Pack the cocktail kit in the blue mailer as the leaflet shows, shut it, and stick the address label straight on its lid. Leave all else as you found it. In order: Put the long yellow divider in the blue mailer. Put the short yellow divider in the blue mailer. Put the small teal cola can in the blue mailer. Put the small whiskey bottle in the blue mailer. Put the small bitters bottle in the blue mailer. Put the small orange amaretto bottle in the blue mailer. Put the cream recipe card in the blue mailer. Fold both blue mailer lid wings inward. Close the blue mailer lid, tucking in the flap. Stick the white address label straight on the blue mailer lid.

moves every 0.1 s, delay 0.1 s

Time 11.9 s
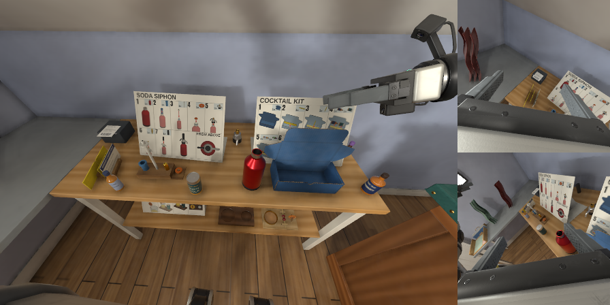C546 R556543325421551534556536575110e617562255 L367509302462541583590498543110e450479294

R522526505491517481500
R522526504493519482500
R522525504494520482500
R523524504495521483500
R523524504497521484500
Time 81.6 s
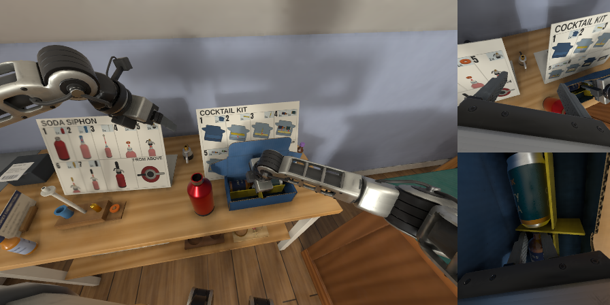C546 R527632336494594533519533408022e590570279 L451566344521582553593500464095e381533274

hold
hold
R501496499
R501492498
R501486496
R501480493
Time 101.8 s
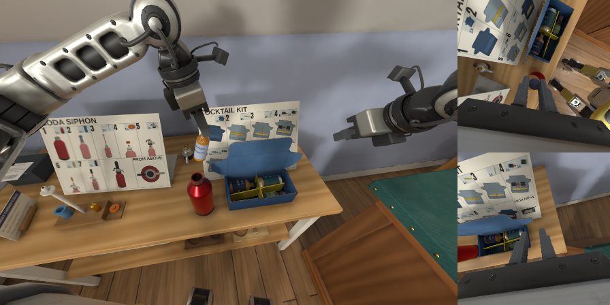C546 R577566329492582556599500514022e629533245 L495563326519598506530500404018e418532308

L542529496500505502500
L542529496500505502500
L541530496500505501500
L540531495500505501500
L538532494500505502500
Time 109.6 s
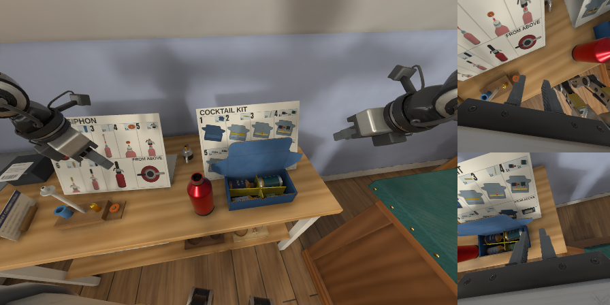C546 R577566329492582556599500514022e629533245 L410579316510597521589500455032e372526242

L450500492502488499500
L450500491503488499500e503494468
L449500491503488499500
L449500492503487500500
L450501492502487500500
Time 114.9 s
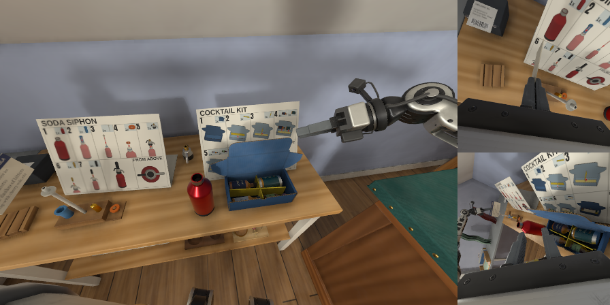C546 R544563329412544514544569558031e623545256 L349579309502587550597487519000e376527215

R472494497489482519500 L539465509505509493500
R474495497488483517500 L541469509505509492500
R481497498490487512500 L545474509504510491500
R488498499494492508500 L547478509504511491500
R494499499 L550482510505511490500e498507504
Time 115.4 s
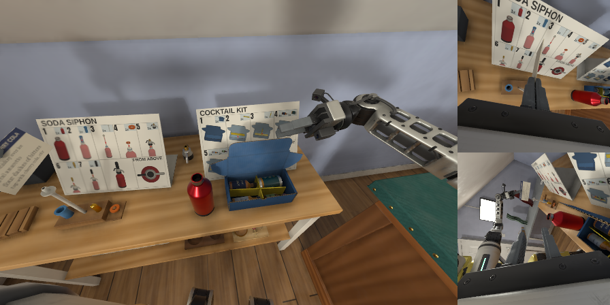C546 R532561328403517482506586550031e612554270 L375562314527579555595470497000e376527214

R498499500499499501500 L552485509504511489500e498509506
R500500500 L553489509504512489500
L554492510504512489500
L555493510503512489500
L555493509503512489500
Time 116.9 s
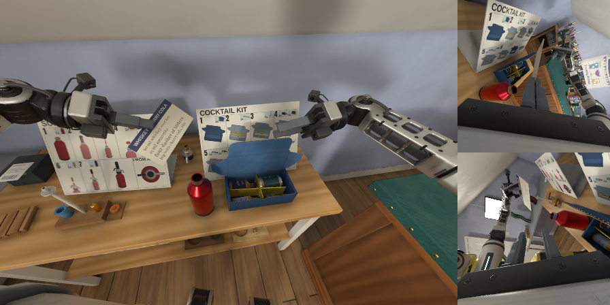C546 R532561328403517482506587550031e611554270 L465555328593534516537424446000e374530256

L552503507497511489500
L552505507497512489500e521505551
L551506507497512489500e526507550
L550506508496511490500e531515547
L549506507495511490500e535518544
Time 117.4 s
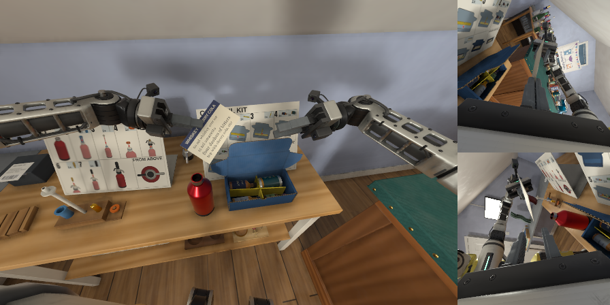C546 R532561328403517482506587550031e611554270 L491558331598517494511416446000e387535284

L546506506496510491500e536518538
Re501497501 L535505504497508493500
L522502503498505495500
L509501501
L502501500
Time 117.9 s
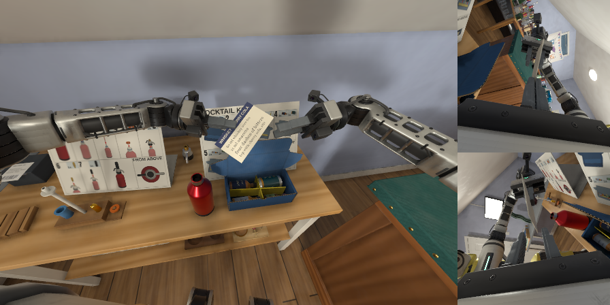C546 R532561328403517482506587550031e611554271 L508560333598504481494413450000e401542297

hold
hold
R489502498
R478504495
R475505494
R477505495
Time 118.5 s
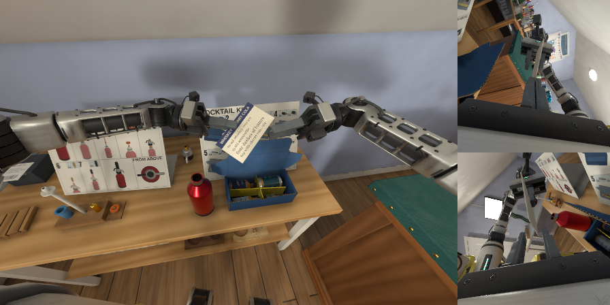C546 R526562326403517482505587550031e610555272 L507560333598505481495413450000e401542297

R483504497
R490502498
R495501499
hold
R500500500
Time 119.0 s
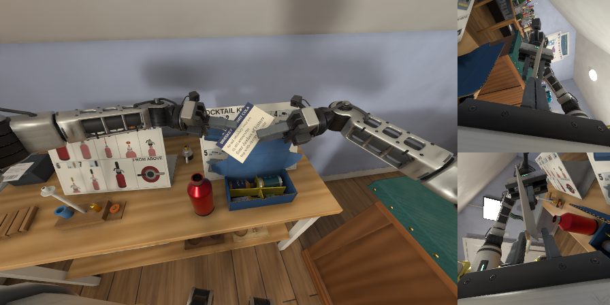C546 R519563325403517482506587550031e608556273 L507560333598505481495413450000e401541297

R500500500500500500470
hold
hold
hold
hold
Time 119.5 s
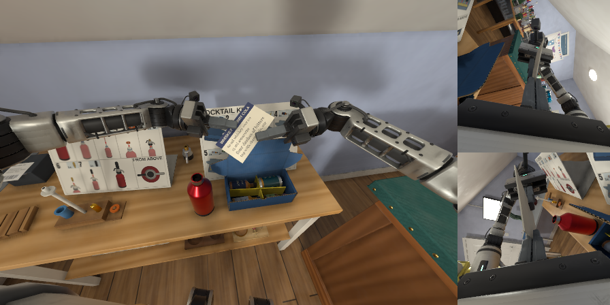C546 R519563325403517482506587550001e608556273 L507560333598504481494413450000e401542297

hold
L500500501500500500524
hold
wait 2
L497500500
L490499502
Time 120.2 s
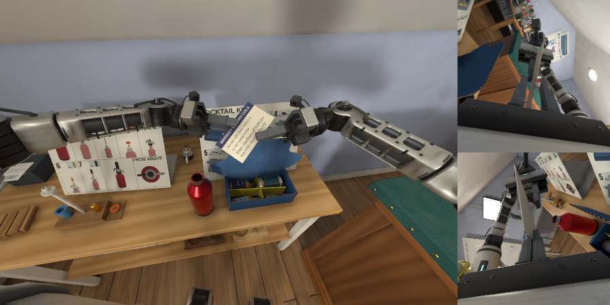C546 R519563325403517482506587550001e608556273 L507560333598504481494413450024e401542297

L484499503
L483499503
L487500502
L494500501
hold
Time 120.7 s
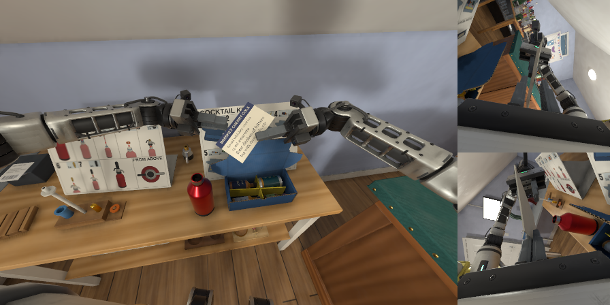C546 R519563325403517482506587550001e608556273 L500559335598504481494413450024e397541294

hold
hold
R500503493498503499500 L489499502
R499508485495506498500 L477499504501500501500
R499516474491510497500 L470500505504496505500
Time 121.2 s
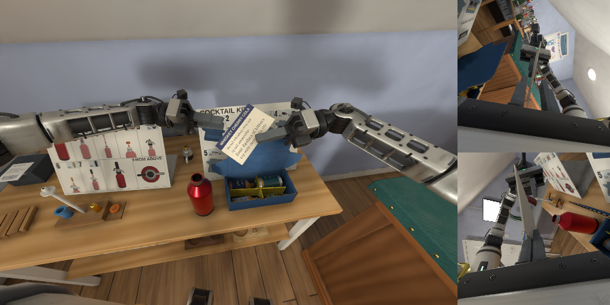C546 R519566321402518487511589545001e611557269 L493559336598506482496414449024e395540292

R500522466487514496500 L470502506508492510500
R502526467484518497500 L473505506511489515500
R504529473482519498500 L476506506512487518500
R507530480481520499500 L476506506512486520500
R509531487480521499500 L476506506511485521500
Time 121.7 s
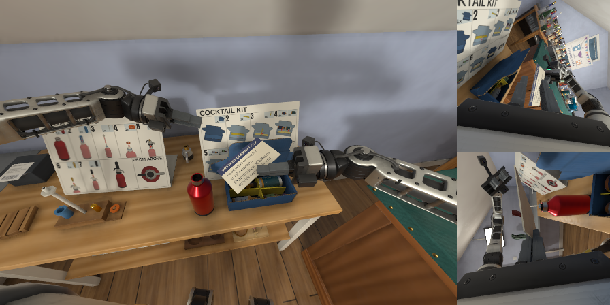C546 R520580307403522512523597511001e623555249 L480562339594535506530429437024e384531280

R511532492480521501500 L476506506510485521500
R513532498481521503500 L475506506509486522500
R518532509481521504500 L474506506507486523500
R522530518482520505500 L473505506506486523500
R520524520486516505500 L472505505505486523500e499486494
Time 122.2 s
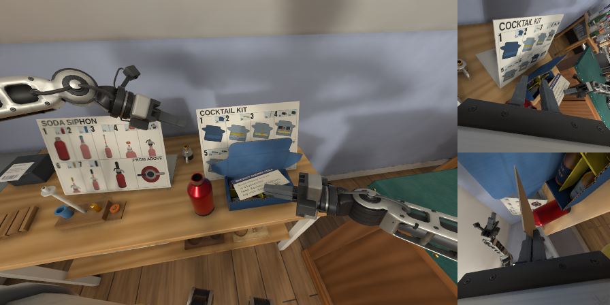C546 R529597308413526541513594467001e625557238 L466565342566565537571461441024e379523271

R514516516491511504500 L472505505504485523500
R507508508495505502500 L472504505503486522500
L474503504502487521500
R500500501 L480501503501490516500
L488501502501493511500
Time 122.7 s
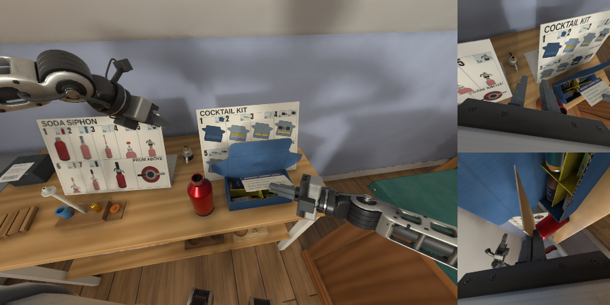C546 R533602313416527547506590458001e624560238 L452567344525581553592497461024e380518272

L494501501
hold
hold
hold
R500504503
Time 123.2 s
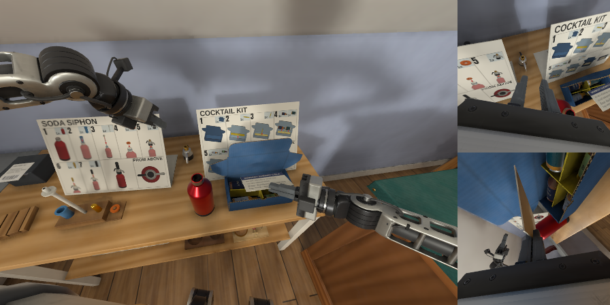C546 R533602313416527547506591458001e624560238 L451567345522582553593500463024e381517272

R499509507
R498517512
R498523517500501499500
R499525518
R499524516
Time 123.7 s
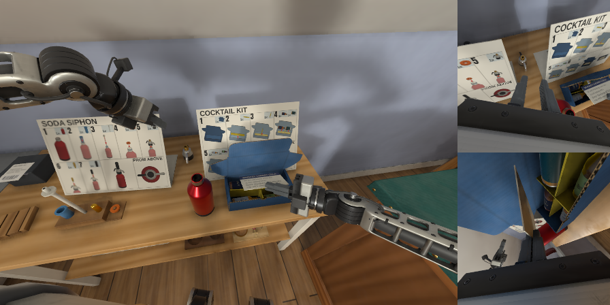C546 R532611320416528547506591458001e619567242 L451567345522582553593500463024e381517272

R499521511
R499517507
R501513503
R502509501499500500500
R501505500
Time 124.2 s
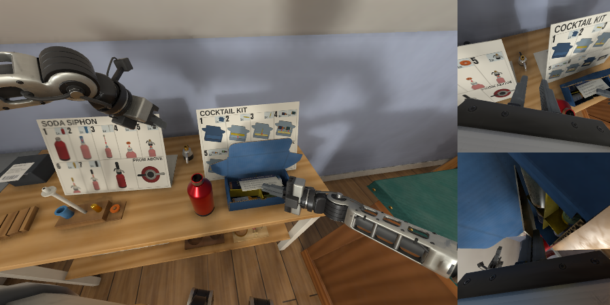C546 R532620324416528547506590458001e615573244 L451567345522582553593500463024e381517273

R500503500499500500517
hold
hold
hold
hold
hold
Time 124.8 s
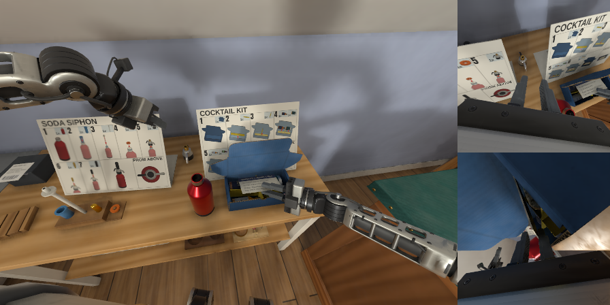C546 R532621323416528547506590457018e615573244 L451567345522582553593500463024e381517272

R502500499497500499500 L506503499498504501510
R504500497493500498500 L513507497495509503500
R506500494489500498500 L522511496493515505500e514488519
R508500492487500498500 L529515494491520506500
R510498490489500499500 L532516493490523507500
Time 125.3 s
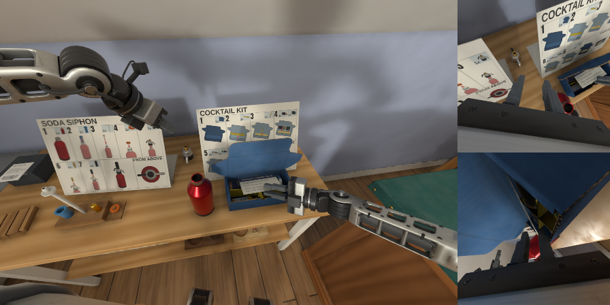C546 R535620321417537542508582444018e619565248 L460571343526588539582501443034e387513280

R511494489493500499500 L533517493490523508500
R513486486496500499500 L532516494491523510500
R516479484498499499516 L531516494492524510500
R516477485499495498500 L531516494493524510500
R514478489499491497500 L530516494494523511500
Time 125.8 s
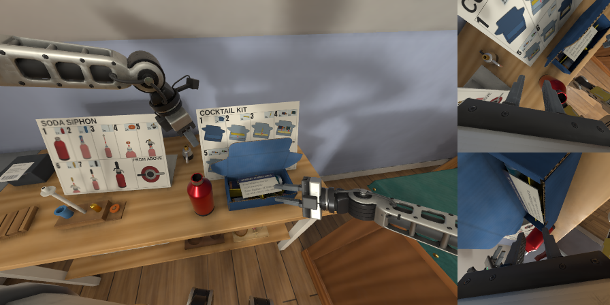C546 R543611313417543535514577438034e626553243 L479581339518598510545501411034e405510298

R510484498499484494500 L530516495495523512500e545499526
R507491505499477490500 L528515496496522512500e546499522
R506495508499474488500 L521512497497517509500
R507495508499474488500e488492536 L513507498498511505500
R507493507501475489500e486491536 L506503499500505503500
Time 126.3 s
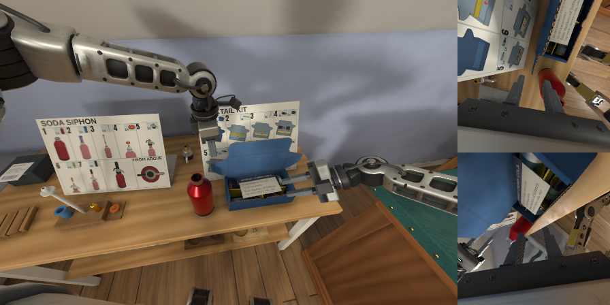C546 R548606316420559498553570452034e623547255 L491587337503600501514500401034e425511308

R507493508502475489500
R508494508503475489500 L500500501500500500500
R508494509504475490500
R509493510505475490500
R509493510506475490500
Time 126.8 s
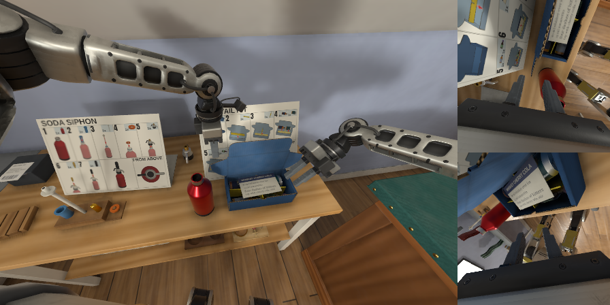C546 R552603320439573471579560485034e614542272 L491588337503600501514500401034e427511308

R509493510507475491500
R510493511507474492500
R510493512508475492500
R510494513509475493500
R510493513510475494500
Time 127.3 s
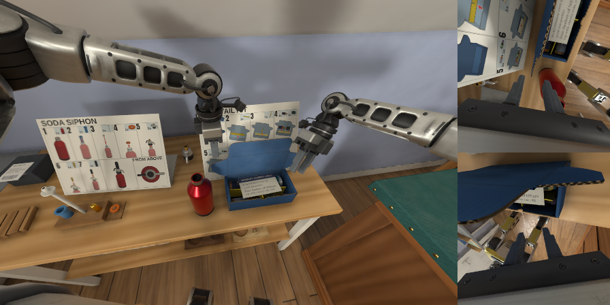C546 R558599326469586460582546534034e604537283 L491588337503600501514500401034e426511308

R509493513510475495500
R509493514510475496500
R508493515511475497500
R508492515511475498500
R508492515511475499500
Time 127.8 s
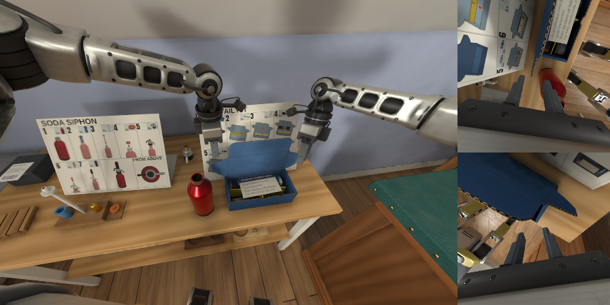C546 R563594334492595470558529576034e599532287 L491588337503600501514500401034e426511308

R508493515511475500500
R508492516511475501500e503491497
R507491516511475503500e506490495
R506492515511475504500
R505492515510476504500
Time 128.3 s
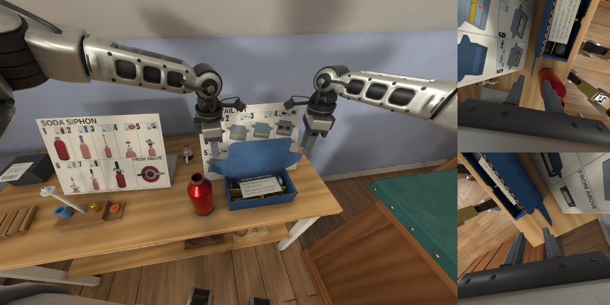C546 R567590343499599489514511598034e601528286 L491587337503600501514500401034e426511308

R504492514510478504500
R503494511507483503500
R502497507504489502500
R501499503502495501500
hold
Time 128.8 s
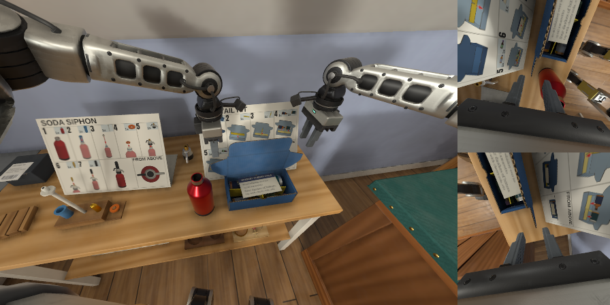C546 R568587348496600500486500599034e603527284 L491587337503600501514500401034e426511308

hold
hold
R498512500500500500494 L499513500500500499494
R497525500 L499525500
R498530500 L499529500
R499527500 L500527500
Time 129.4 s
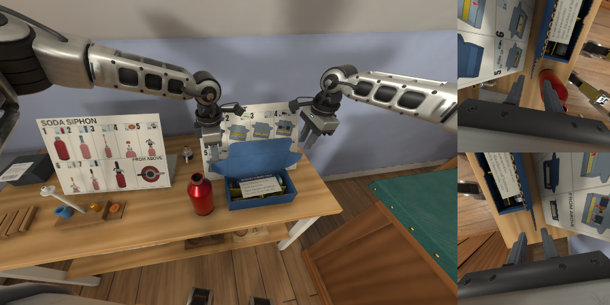C546 R567594348496600500486500599028e603531285 L491594337504600501514500401034e427515309

R499525500 L501525499
R499524500 L501523500
R500518500 L501518501
R499511500 L500512500
R499505500
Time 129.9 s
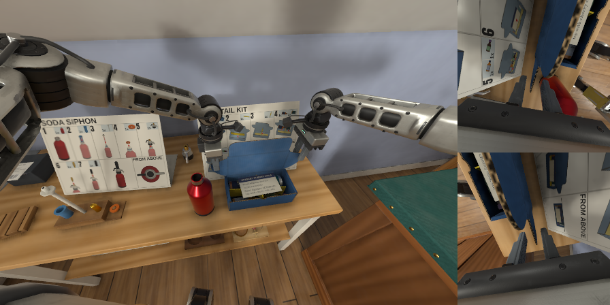C546 R567606348496600500486500599028e601536285 L491606337504600501514500401028e429521311

L500501500
hold
hold
R501500499500500500472 L501500500500500500472
hold
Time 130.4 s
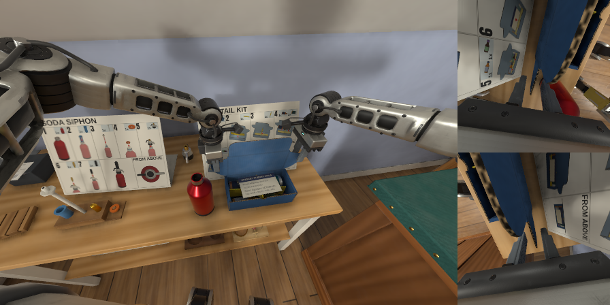C546 R567607348496600500486500599017e602537285 L491607337504600501514500401024e429521311

R500500500
hold
R500500499500503500500 L500500499499498500500
R500500497500506500500 L501500497499494500500
R500500496500511500500 L501500496500489500500
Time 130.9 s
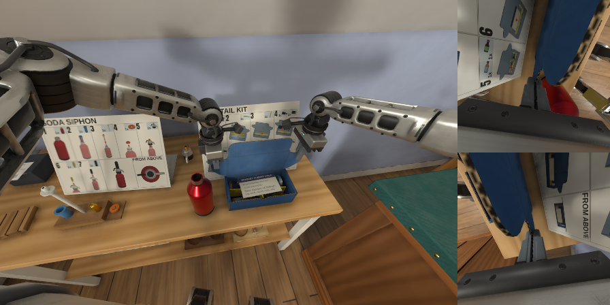C546 R567607347496600500493500600002e602537285 L491607336504600501521500402002e429521311

R499500494500515500500 L502500494500485500500e503494500
R499500494500518500500 L502500494499482500500
R499500494500518500500 L503500494499482500500
R498500494500518500500 L503500494499482500500
R498500494500519500500 L504500494499481500500
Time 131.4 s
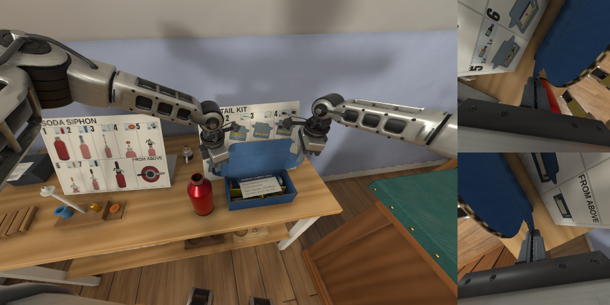C546 R567607344496600501523499597002e605536283 L492607334503600502549500413002e430519311

R497500494500519500500 L504500494499481500500
R497500494500518500500 L505500495499482500500
R497500494500518500500 L505500495500482500500
R496500494500519500500 L505500495500482500500
R496500495499519500500e501497499 L506500496499482500500
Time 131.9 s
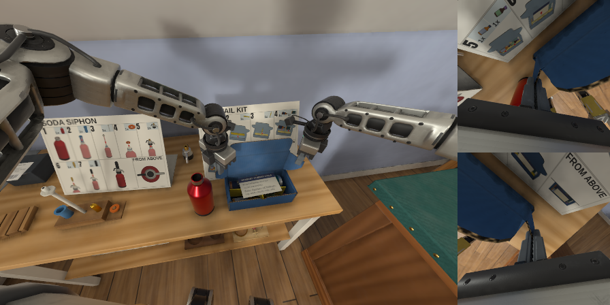C546 R565607340497600503559499581002e607536281 L495607330502600503579500438002e432518311

R496500495499518500500e501496499 L506500496499482500500
R495500495500518500500 L506500497499481500500
R495500495500518500500 L506500497500482500500
R495500496500518500500 L506500497500482500500
R495500497500518500500 L507500498499482500500
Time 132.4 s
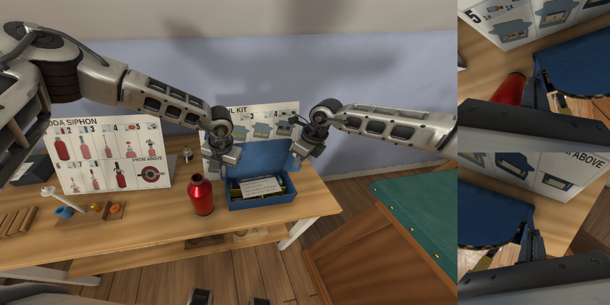C546 R563607338498600503581500559002e607536281 L498608329501600504594500466002e436517312

R494500497500519500500 L507500498499482500500
R494500497500519500500 L507500499500482500500e508495500
R494500497500518500500 L507500499500482500500
R494500498501518500500 L507500499501482500500
R494501497503518501500 L507501498502482499500
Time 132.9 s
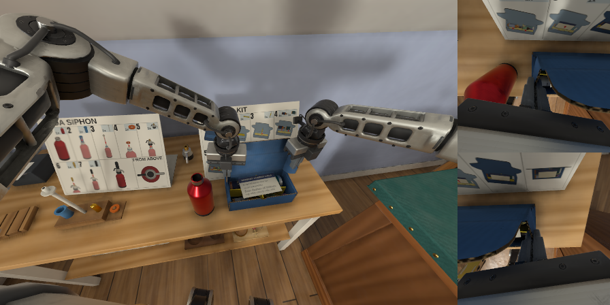C546 R560607336499600504596500526002e606536281 L501608328500600504600500501002e441516312

R495502496505516502500 L507502498505483500500
R497504495509512502500 L505504496509488500500
R499506493512508502500 L504506494512493501500
R500507492515504503500 L502507492515496501500e513500500
R501509492517502503500 L502508491517498502500e514505501
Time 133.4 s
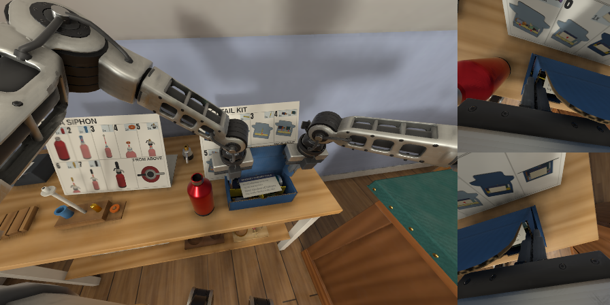C546 R558610333497597524600501507002e613538275 L503610326496597524598498521002e448513312

R501510492518501503500 L501510491517499503500e519508501
R502509492516500502500 L501510492516500502500e515517502
R501508494513500502500 L501508494513500502500e511520502
R500505496509500501500 L500506496509500501500e506516502
R500503497 L500503497505500500500
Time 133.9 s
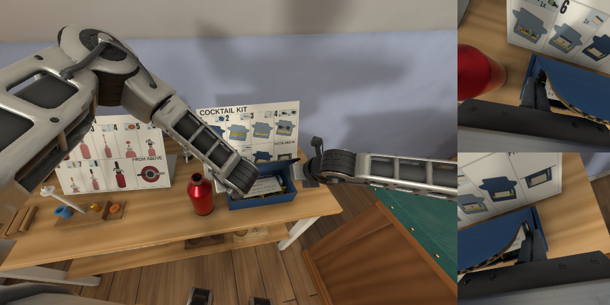C546 R559614330494586551600504507002e619543265 L504614322492586550598497520002e455521313

R500501499501500500500
hold
hold
L500500500500500499514
hold
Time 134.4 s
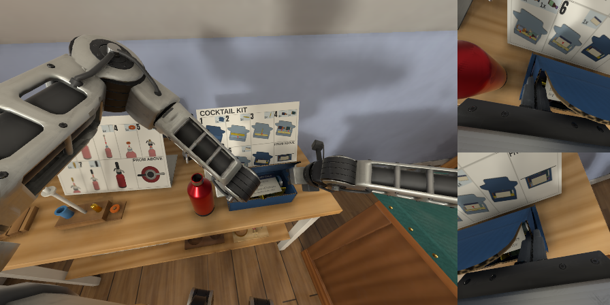C546 R558615330493585552600504507002e619543264 L504615322492586551598497520002e456522313

hold
hold
L501500500
L501496498
L501491494
L501482490
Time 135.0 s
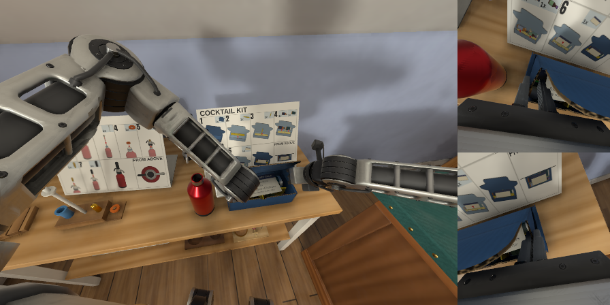C546 R559614330493586551600504507002e619543264 L504613321493586551598496520016e455520313

L499475487
L489468488
L478464491e476470494
L474462493500501501500e471467491
L478461496499504501540e467469488
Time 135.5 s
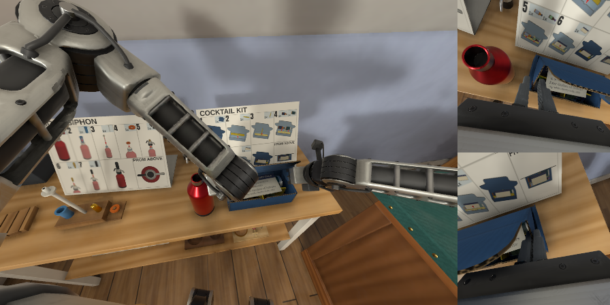C546 R559614330493586551600504507002e619543264 L497594315493586551598496520016e446506310

L495460503498512500540e469471486
L513462510497520500540
L523466514497524501500
L527471516497526501500
L528481516497528501500
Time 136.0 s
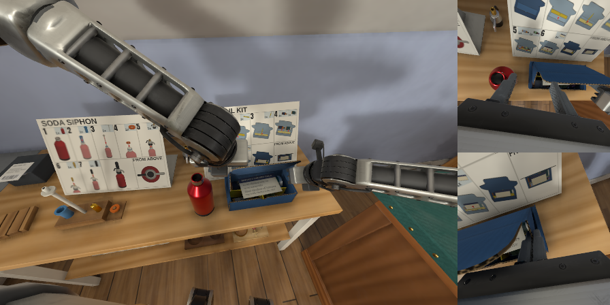C546 R559614330493586551600504507002e619543264 L503575320511588546599497483064e432495304

L528490515497528502500
L527496515498528502500e502507504
L527499514498528502500e505509505
L527501514498528502500e508512507
L527501514498528502500
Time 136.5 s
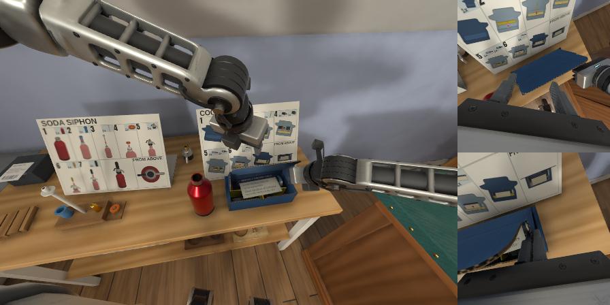C546 R559614330493586551600504507002e619543264 L517572327527591533580498440064e434500306

L526504514499528503500
L525508514499529503500
L525514514499529503500
L525519513499527503500
L522521510500524502500
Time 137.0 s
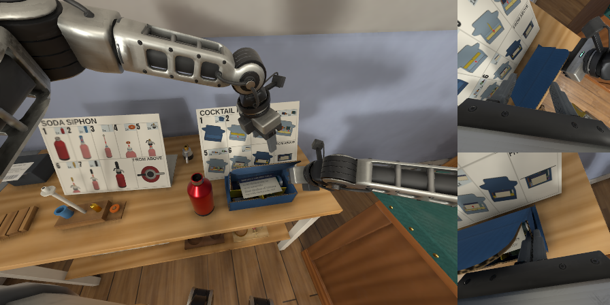C546 R559614329493586551600504507002e619543264 L531577335534593513538499407064e445513312

L517520507501520502500
L510517500501512501500
L504513494
L501509494
R500500500500500500512 L501506496
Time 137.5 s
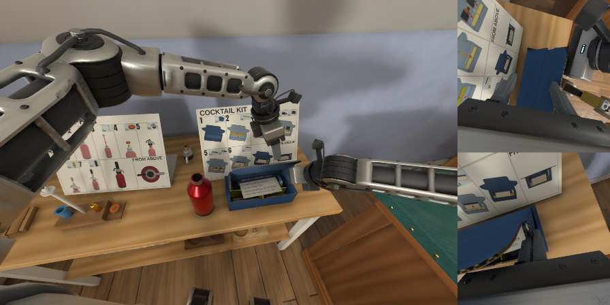C546 R559614330493586551600504507002e619543264 L538586335534594505514500401064e451520313

hold
L500501499
hold
hold
hold
R500502497
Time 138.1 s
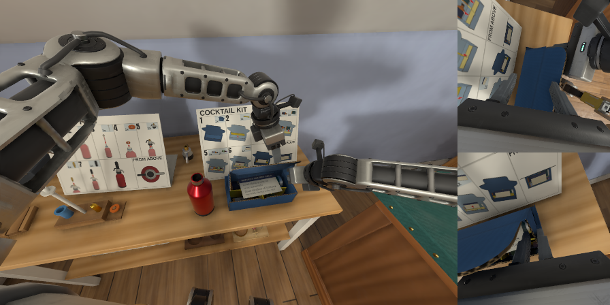C546 R559614330493586551600503507014e619543264 L538587335534594505514500401064e451520313

R501505493
R502510486
R503512482500500501500e505503490
R502509485500497504500e508498487
R502506492500493508500
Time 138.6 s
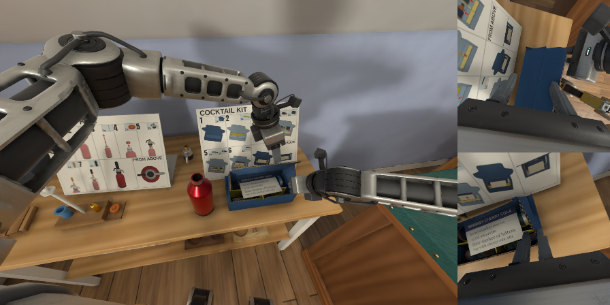C546 R560619322488585551599508510014e622544260 L538587335534594505515500401064e451520313

R501503497500490512500
R501501499500489514500
R501498500500489514500
R501498500500489514486
R501499502500491512500
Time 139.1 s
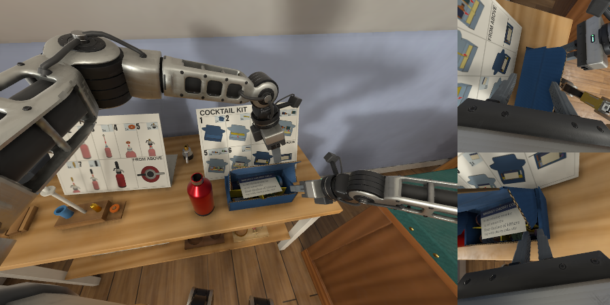C546 R560619322459579546591530528000e626539252 L538587335534594505515500401064e451520313

R500501504501494508500
R499503506501497504500e497495509
R499505506
R499507506
R499508505
